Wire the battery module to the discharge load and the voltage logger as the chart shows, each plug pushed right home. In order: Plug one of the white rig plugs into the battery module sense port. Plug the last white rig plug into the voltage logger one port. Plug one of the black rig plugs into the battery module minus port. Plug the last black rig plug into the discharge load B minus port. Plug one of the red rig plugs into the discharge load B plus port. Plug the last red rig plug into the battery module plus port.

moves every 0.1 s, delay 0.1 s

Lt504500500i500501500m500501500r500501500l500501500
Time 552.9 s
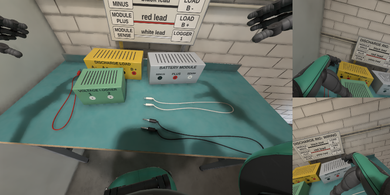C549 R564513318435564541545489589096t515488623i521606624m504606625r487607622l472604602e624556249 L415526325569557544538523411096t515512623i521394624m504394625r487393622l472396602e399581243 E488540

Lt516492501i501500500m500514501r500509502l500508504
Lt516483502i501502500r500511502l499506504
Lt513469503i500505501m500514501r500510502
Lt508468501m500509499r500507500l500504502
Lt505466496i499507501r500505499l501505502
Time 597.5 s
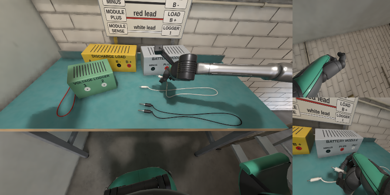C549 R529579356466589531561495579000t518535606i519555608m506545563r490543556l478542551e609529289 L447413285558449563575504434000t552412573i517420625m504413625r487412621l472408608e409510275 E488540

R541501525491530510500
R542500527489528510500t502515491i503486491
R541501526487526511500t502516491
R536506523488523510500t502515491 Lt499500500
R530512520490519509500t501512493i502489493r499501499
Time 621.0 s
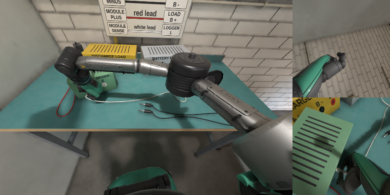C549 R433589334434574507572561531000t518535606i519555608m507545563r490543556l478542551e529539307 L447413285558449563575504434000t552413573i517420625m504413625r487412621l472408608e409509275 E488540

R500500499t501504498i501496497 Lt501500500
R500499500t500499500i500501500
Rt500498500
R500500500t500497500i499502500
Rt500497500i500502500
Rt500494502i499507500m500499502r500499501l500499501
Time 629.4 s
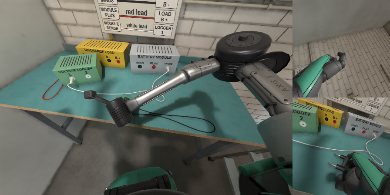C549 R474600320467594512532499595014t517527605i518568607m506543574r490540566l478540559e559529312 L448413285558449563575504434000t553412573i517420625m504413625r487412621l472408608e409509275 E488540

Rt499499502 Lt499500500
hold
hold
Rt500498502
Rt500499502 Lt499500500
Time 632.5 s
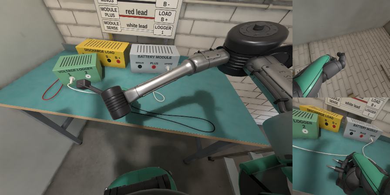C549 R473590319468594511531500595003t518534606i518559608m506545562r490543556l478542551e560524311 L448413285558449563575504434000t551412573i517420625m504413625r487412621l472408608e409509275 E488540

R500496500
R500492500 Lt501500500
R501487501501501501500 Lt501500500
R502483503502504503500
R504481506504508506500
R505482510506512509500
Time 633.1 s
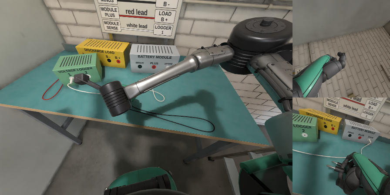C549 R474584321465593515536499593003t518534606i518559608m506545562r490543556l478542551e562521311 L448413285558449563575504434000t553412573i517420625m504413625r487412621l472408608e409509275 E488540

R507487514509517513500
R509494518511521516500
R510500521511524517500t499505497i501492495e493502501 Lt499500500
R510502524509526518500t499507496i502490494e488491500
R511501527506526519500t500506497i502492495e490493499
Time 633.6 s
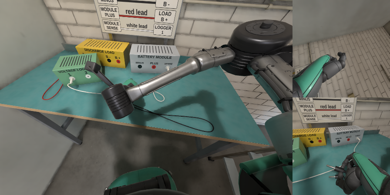C550 R478579331453576545568498574003t518534606i518559607m506545562r490543556l478542551e560521311 L448413285558449563575504434000t552412573i517420625m504413625r487412621l472408608e409509275 E488540

R512501530502526519500t500505497i502492496
R513501533495525518500t500504498i501493497
R514500535488522517500 Lt499500499
R514498537482518516500t500506497i501491496
R514498537476514515500t500508496i502490494
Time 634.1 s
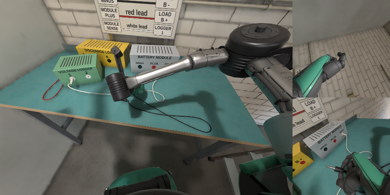C549 R485579349455565561589528535003t518534606i518559608m506545562r490543556l478542551e565526311 L447413285558449563575504434000t552413573i517420625m504413625r487412621l472408608e409510275 E488540

R513501535475510515500t501510495i503488493e519513498 Lt499500499
R512505532477507514500t501511494i503487492e515516498 Lt499500500
R511511527481504511500t501513493i502485491 Lt501500501
R508513523486502509500t502514492
R505514517491501506500t503516492i498484491
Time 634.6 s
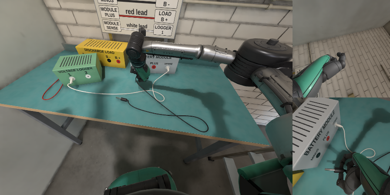C549 R491583365446574539581558503002t516534605i523558607m506545562r490543556l478542551e572533310 L448413285558449563575504434000t551412573i517420625m504413625r487412621l472408608e409509275 E488540

R502512512496501503500 Lt501500500
R501509507 Lt501500500
R501504506500500500500t504512494i501487493
R500501504t503507497i500491496r499501499l500501499
R500500502
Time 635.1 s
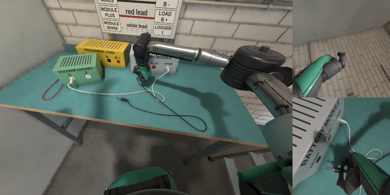C549 R492588371443574535579562499003t517534606i519558608m506545562r490543556l478542551e570535310 L448413285558449563575504434000t553412573i517420625m504413625r487412621l472408608e409509275 E488540

hold
Ri502491495
Lt499500500
hold
hold
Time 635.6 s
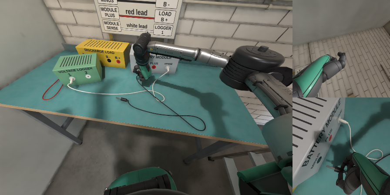C549 R492588371443574535579562499003t518533607i519558609m506545562r489543555l478543550e570535310 L448413285558449563575504434000t552413573i517420625m504413625r487412621l472408608e409509275 E488540

hold
R500500502499501500500
R500501505498502500500 Lt499500499
R501501508497504500500
R501501510497505500500
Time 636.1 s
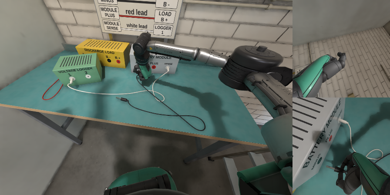C549 R492588373443575535579562496003t518533606i519558609m506545562r489543555l478543550e568535311 L448413285558449563575504434000t551413573i517420625m504413625r487412621l472408608e409509275 E488540

R501501510497505500500 Lt499500499
R501501509498504500500 Lt499500500
R501500508 Lt501500501
R500500507
R500500506
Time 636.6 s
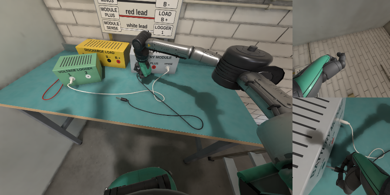C549 R493589378446576535578561488003t518533606i519558609m506545562r489543555l478543550e564535311 L448413285558449563575504434000t551412573i517420625m504413625r487412621l472408608e409509275 E488540

R500500505
R500499505 Lt501500500
R500499505
R500499504
hold
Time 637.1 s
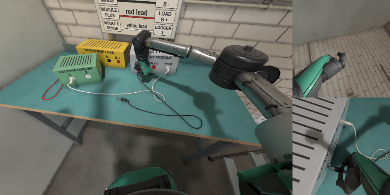C549 R493589381446576535578561488003t518533606i519558609m506545562r489543555l478543550e562535312 L448413285558449563575504434000t552412573i517420625m504413625r487412621l472408608e409509275 E488540

R500499501
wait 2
R500500500 Lt499500500
hold
R500500501
R500500503
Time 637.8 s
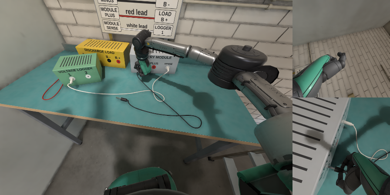C549 R493589381446576535578561488003t518533606i519558609m506545562r489543555l478543550e562535312 L448413285558449563575504434000t552413573i517420625m504413625r487412621l472408608e409509275 E488540

R500500505
R500499507499501500500 Lt499500499
R500499508498503500500t502509496i502489494r500500501l500499501
R499499509498504500500t502511494i502488492 Lt499500499
R500499509498503500500t502513493i502486491
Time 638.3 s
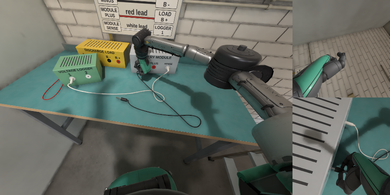C549 R492589384447577535578561484003t517534606i519558608m506545562r490543556l477542551e557535312 L448413285558449563575504434000t551412572i517420625m504413625r487412621l472408608e409510275 E488540

R501499509498503500500t503514493i503485491l501500500 Lt501500501
R501499510t504515493i504483490
R501499512t505516492i502482489
R501499513
R501499512 Lt501500500
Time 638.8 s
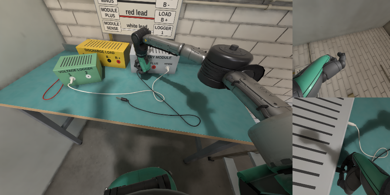C549 R492589387447578535577561481002t515535605i518558608m506545562r490543556l478542551e553535312 L448413285558449563575504434000t552412573i517420625m504413625r487412621l472408608e409510275 E488540

R501499510
R502498509
hold
hold
R502499502503497499500
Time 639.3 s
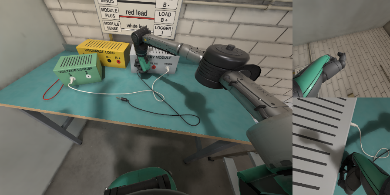C549 R492589388447578535577561481002t514535605i518559608m506545562r490543556l478542551e551535313 L448413285558449563575504434000t553413573i517420625m504413625r487412621l472408608e409510276 E488540

R503500497505494499500 Lt499500500
R502500497503495500500
Rt503516491
hold
R501499499t502515492i503485491 Lt499500500
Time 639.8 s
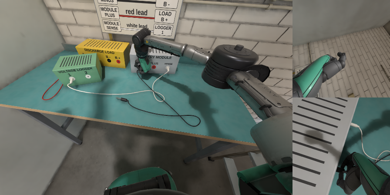C549 R493589387446576536578561488002t516534606i518558608m506545562r490543556l478542551e557535312 L448413285558449563575504434000t552413573i517420625m504413625r487412621l472408608e409510275 E488540

Rt502512494i502487493
R501500500t501504498i501495498 Lt499500499
R500500501t500499500i501500500
Rt500499500i500501500 Lt499500499
Rt501498499i500501499
Rt500497500i499502499 Lt501500501
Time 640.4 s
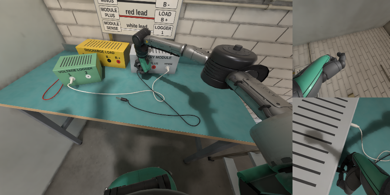C549 R493589387446576535578561488005t516532606i518560609m506545562r490543556l478542551e556535312 L448413285558449563575504434000t550413572i517420625m504413625r487412621l472408608e409510275 E488540

Rt500494500i499506499m500499502r500499501l500499501
R501499499t501492500i499509499m500499506r500500503
R502497497t501495501i499506500r500499504l501498505 Lt501499501
R503495496t501499500m500500506r501497505l501499503
R504493494m500500506r500498506l501499506
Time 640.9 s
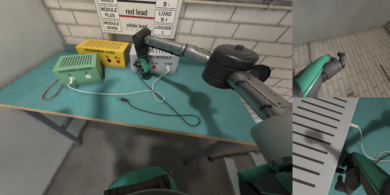C549 R493588386446576536578561488016t517525606i517568608m506544568r490542560l478540554e558535312 L447413285558449563575504434000t552412574i517420625m504413625r487412621l472408608e409509275 E488540

R505491491i500499500m500500505r500500504 Lt501500500
R505488487m500500504r500501503l500499504
R505486483r500500502l500500502
R504485481
R502487482
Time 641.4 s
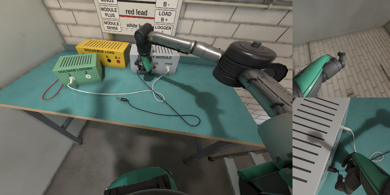C549 R496583380446576536578561488014t517526606i517568608m506544574r490541565l478539559e564533311 L448413285558449563575504434000t553412574i517420625m504413625r487412621l472408608e409510275 E488540

R501489484499500500500 Lt499500500
R501491488
R500494493
R500497497
Lt499500499
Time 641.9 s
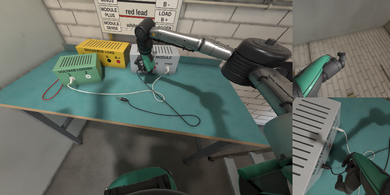C549 R496578374446576535578561488014t517526606i517568608m506544574r490541566l478539559e569531311 L448413285558449563575504434000t552412574i517420625m504413625r487412621l472408608e409510275 E488540

hold
hold
R500495499 Lt499501499
R500490499
R499484497502499499500 Lt501500501
R497481494504498497500
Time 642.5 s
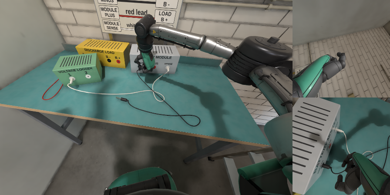C549 R496574373446576536579561489014t517526606i517568608m506544574r490541566l478539559e570529310 L448413285558449563575504434000t551413572i517420625m504413625r487412621l472408608e409509275 E488540

R495481488507495494500
R493485481511493491500
R491492474516489489500 Lt501500500
R489501468519486486500
R488507465520483484500
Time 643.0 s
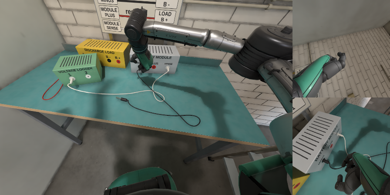C549 R492568362453576546588545516014t517526606i517568608m506544574r490541566l478539559e571524310 L448413285558449563575504434000t553412573i517420625m504413625r487412621l472408608e409510275 E488540

R487510464519480484500
R487510464515478484500
R488510465510476483500e494490500
R489509468505474483500e496488499 Lt499500500
R489508470501472483500
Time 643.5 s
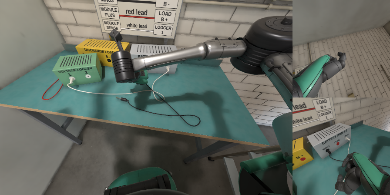C550 R486573344457578546579509561014t517526606i517568608m506544574r490541566l478539559e569520310 L447413285558449563575504434000t553412573i517420625m504413625r487412621l472408608e409509275 E488540

R489508472497472484500
R490509474495472485500
R491511478494475486500
R492513481494479488500 Lt499500499
R493515486494483492500
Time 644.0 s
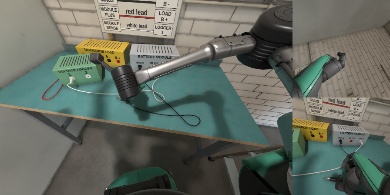C549 R481580330464591519542498591014t517526606i517568608m506544574r490541566l478539559e569517309 L448413285558449563575504434000t552412573i517420625m504413625r487412621l472408608e409509275 E488540

R493516491496488495500
R495515495498494497500
R496512498499497498500 Lt501500501
R497507500
R498503501
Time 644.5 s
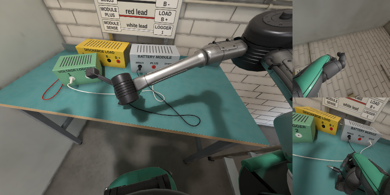C550 R478587327468594510531500595014t517526606i517568608m506544574r490541566l478539559e567519310 L448413285558449563575504434000t552412573i517420625m504413625r487412621l472408608e409509275 E488540

R499501500
Lt501500500
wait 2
R500502502
R500505504
R499510508 Lt499500500
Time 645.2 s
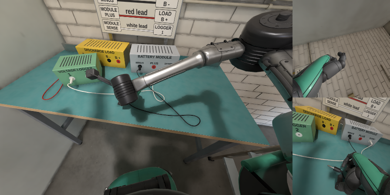C549 R478588327468594510531500595014t517526606i517568608m506544574r490541566l478539559e566520310 L448413285558449563575504434000t553412573i517420625m504413625r487412621l472408608e409509275 E488540

R499513510500500501500
R499514509
R500513507
R499511503
R500510501
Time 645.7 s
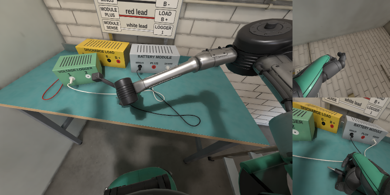C550 R477595332467594510531500595014t517526606i517568608m506544574r490541566l478539559e565524311 L448413285558449563575504434000t552412573i517420625m504413625r487412621l472408608e409509275 E488540

R500508500 Lt499500499
R500508499
R500508499 Lt499500499
R500507500
R500505500 Lt501500501
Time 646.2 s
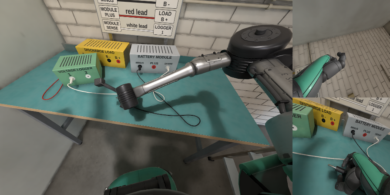C550 R477600332467594511531500595014t517526606i517567608m506544574r490541566l478539559e565526311 L448413285558449563575504434000t551412572i517420625m504413625r487412621l472408608e409509275 E488540

R501504500
hold
Rt501500501
R500504500 Lt501500500
hold
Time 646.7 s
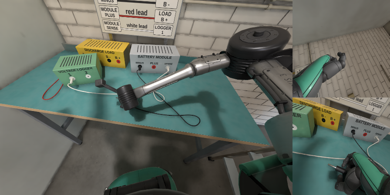C549 R477600332467594511531500595014t517526606i517567607m506544574r490541566l478539559e565526311 L448413285558449563575504434000t552412573i517420625m504413625r487412621l472408608e409509275 E488540

Rt500500502
Rt500502501i500498501
R500502500t500504501i500496501
R500500500i500495500 Lt499500500
Rt500504500i500495500
Rt500503500i501495500
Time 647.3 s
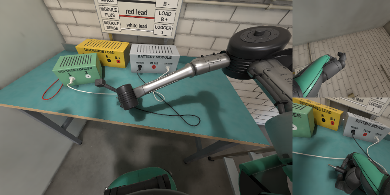C550 R477600332467594510531500595009t517529607i518563608m506544574r490541566l478539559e565526311 L448413285558449563575504434000t552412573i517420625m504413625r487412621l472408608e409509275 E488540

Ri500495500
R501500500t500503500i501495500
Rt500503500i501495500 Lt499500499
Rt500502498i501497498
Rt501508495i502491494m500500497r500500498l501500498
